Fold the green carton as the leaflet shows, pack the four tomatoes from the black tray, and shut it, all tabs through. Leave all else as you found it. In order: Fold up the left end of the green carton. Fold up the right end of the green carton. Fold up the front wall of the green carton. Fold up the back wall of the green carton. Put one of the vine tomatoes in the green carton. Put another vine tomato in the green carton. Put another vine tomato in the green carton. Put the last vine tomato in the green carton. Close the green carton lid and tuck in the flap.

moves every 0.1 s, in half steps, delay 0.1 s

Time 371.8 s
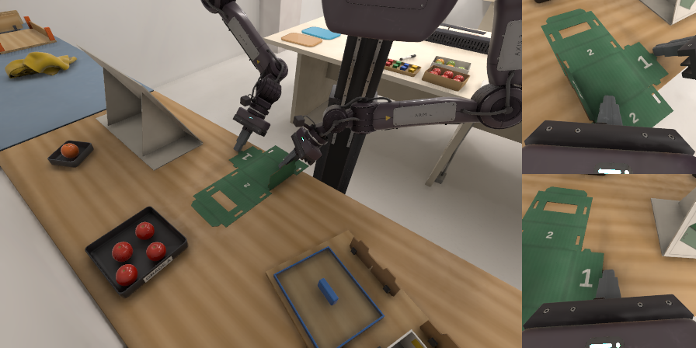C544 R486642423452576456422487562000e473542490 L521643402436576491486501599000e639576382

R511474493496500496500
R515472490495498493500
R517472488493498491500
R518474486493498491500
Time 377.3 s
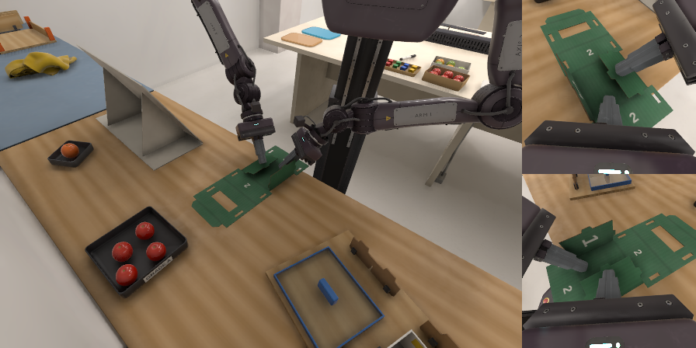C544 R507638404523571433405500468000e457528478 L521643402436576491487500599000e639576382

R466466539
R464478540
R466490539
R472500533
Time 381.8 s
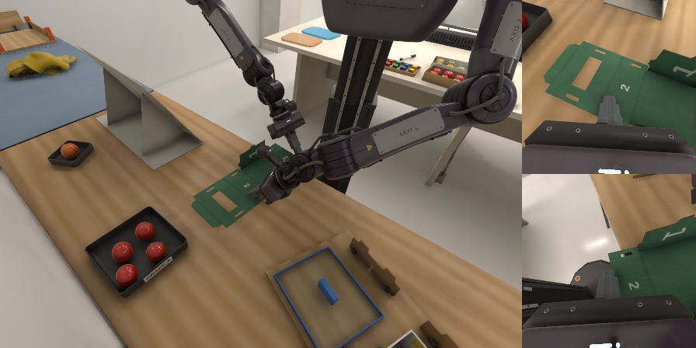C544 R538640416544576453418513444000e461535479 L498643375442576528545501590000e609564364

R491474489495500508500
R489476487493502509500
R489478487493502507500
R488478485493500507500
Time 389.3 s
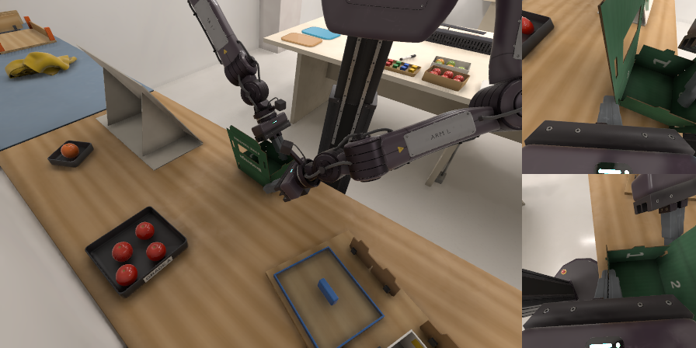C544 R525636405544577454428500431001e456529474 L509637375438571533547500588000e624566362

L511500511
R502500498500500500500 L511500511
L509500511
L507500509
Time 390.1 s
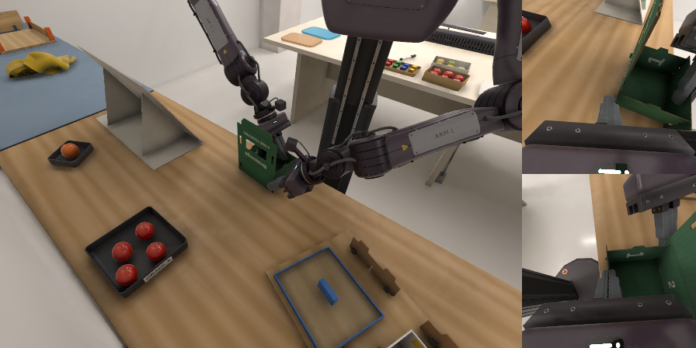C544 R525636405545577454428501431001e456529474 L511637377438571533547500588000e625566363

L495500467495500489500
L508504461490500481500
L511502473491500485500
hold
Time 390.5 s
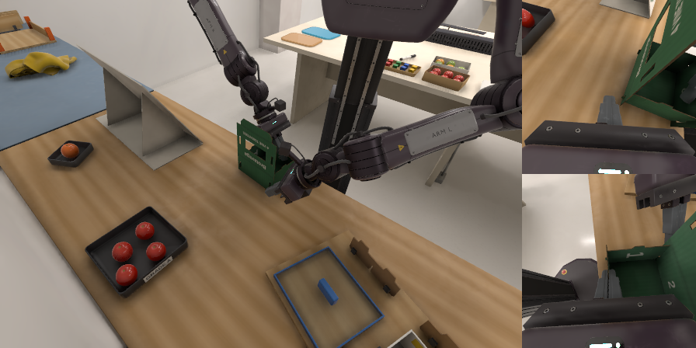C544 R525636405545577454428500431001e456529474 L510638370445578530547500588000e620563359

hold
hold
R499484488500494500500 L511474493
R495472469500486500500 L518448482500498500500
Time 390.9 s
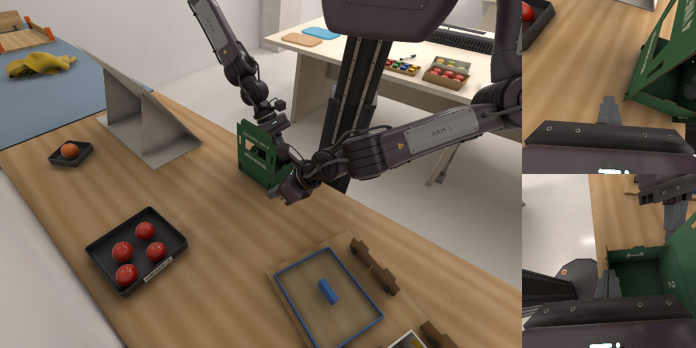C544 R525636405544577454428500431001e456529474 L511638370445578529547500588000e620563359

R490478437500476500500 L527446457500490500500
R487492414500466500500 L535458433500480500500
R484498404500462500500 L539476414500470500500
R483498408500464500500 L538492403500464500500
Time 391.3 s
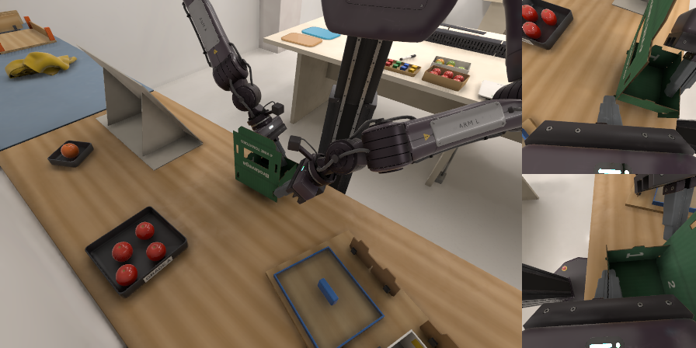C544 R522632389554576464444500417001e456537466 L517627357443579523537500593000e631559355

R484498422500470502500 L538500407500464500500e534500503
R490502443500478502500 L535502413500468500500
R497514472500488500500 L527500436500476500500
R499522492 L518498460500482500500
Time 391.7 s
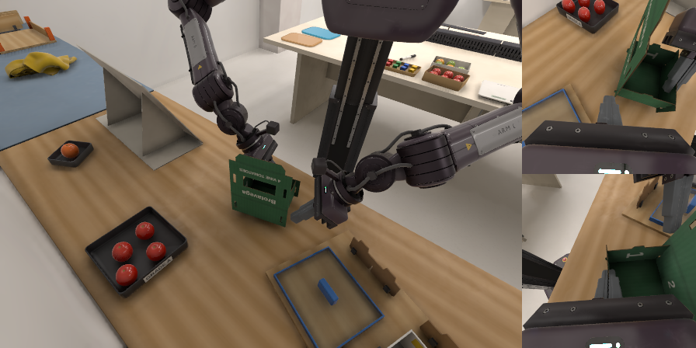C544 R519633374560577476463500407001e459546454 L524627337439579508512500599000e638559355

R502516502 L510498481
hold
hold
hold
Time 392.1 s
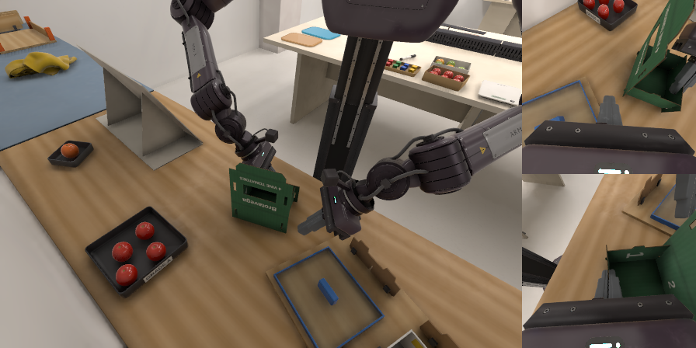C544 R519636374560576477463500407001e460547454 L526627333438579504507500600000e639558355

R502500500500500502523
hold
R502498500
hold
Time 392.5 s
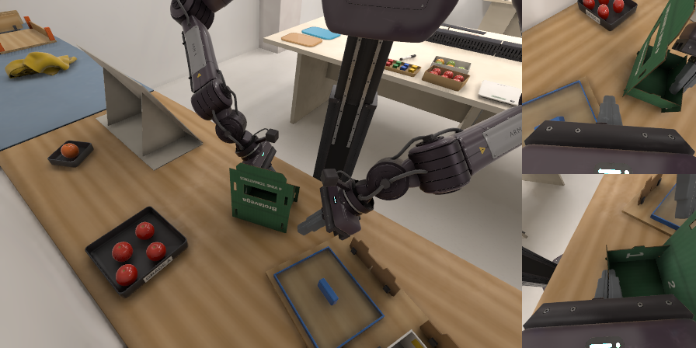C544 R519636373560577477463500407003e460547454 L526627333438579504507500600000e639558355

hold
hold
hold
hold
R504484502500500500531 L503498508500506502524
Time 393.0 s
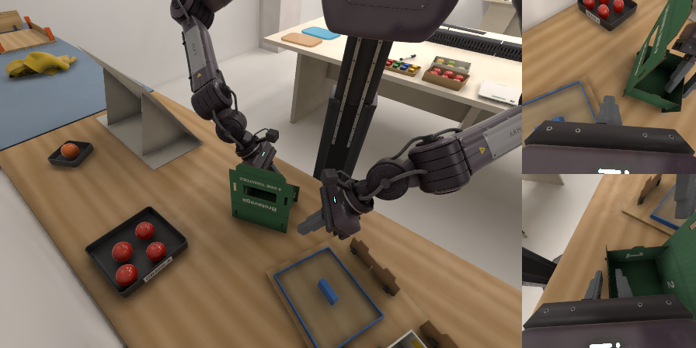C544 R519636373559577477463500407024e460547454 L526627333438579504507500600000e639558355

R504466502 L503496514501514506500
R504446500 L502492520501520508500
R500434502500502500500 L502492524501524508500
R479432510500510500500 L502492524503526510500
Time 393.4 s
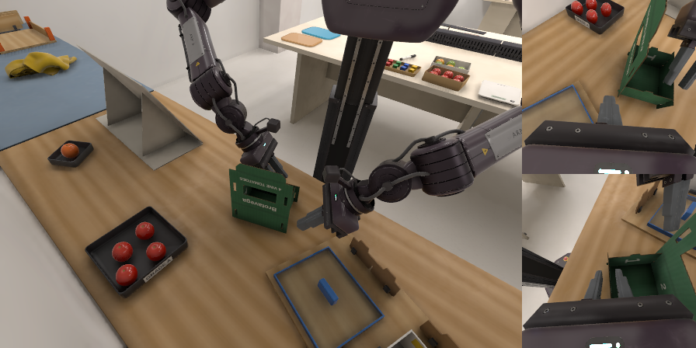C544 R519625373559577476463500407038e457542456 L526626337436575514521500598009e639557354

R454438521502520500500 L502494522503526510500
R420458532502534500500 L502494520501520508500
R394480537502544500500 L502494516501514506500
R384492528502548502500
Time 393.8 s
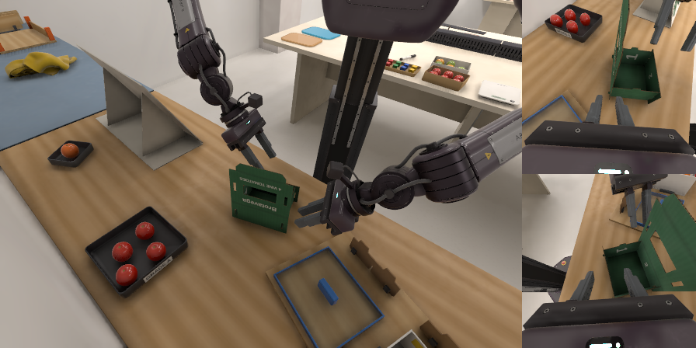C544 R502616379552578464441501419055e451521467 L526625341434571525536500593024e638556353

R386498510504550502500 L502498502500502500500
R391504483504550502500
R393508461502550502500
R396510439502550502500
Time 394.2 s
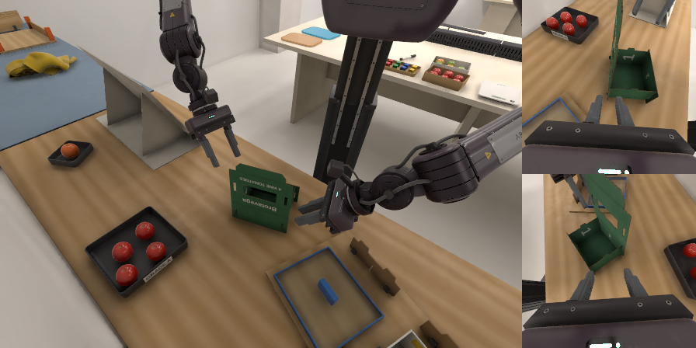C544 R480616378536579451418502443055e451510469 L526625342434571526537500593024e637556353

R397512425504548502500
R400514419504548502500
R400514419504550502500
R402514419504550504500
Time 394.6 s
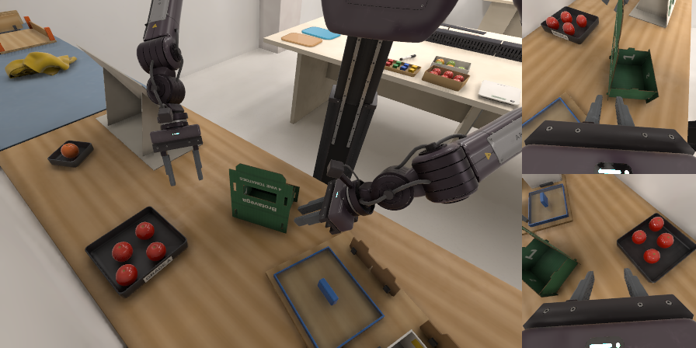C544 R453620359512581443402502482055e452526464 L525625342435571526537500593024e638556353

R404512422504548504500
R413512429504544502500
R426510440502538502500
R446506458502528502500
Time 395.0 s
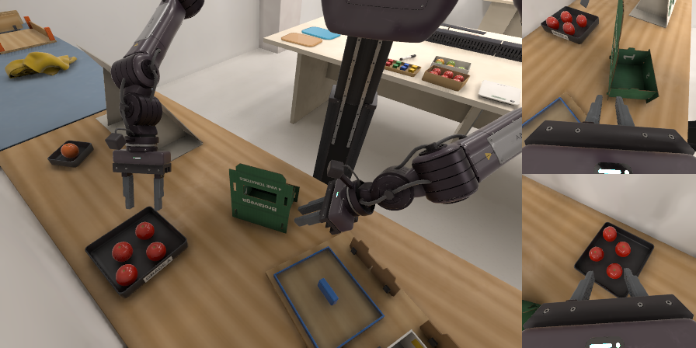C544 R433623343492582444401502516055e455540451 L526625341435571526537500593024e638556353

R465502472502518504500
R483500488502510504500
R498498498
R504496502500500500500
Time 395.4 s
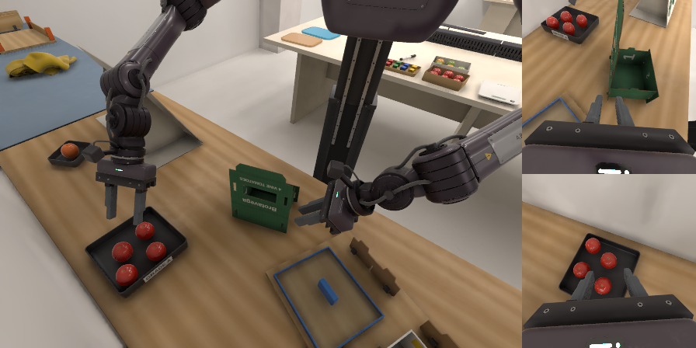C544 R428624339486583446403500525055e457543447 L526625342435571526537500593024e638556353

hold
R502498500
hold
R502500498 L500498502
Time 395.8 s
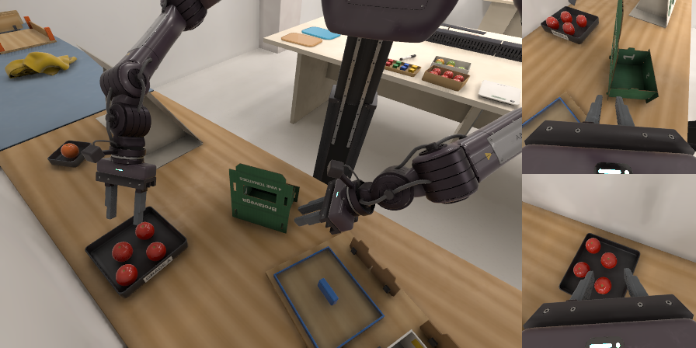C544 R428624339486583446403500525055e457543446 L526625342435571526537500593024e638556353

R499516488 L485500509
R495536475 L472502515
R495542471 L466504517
R495538473 L469502513
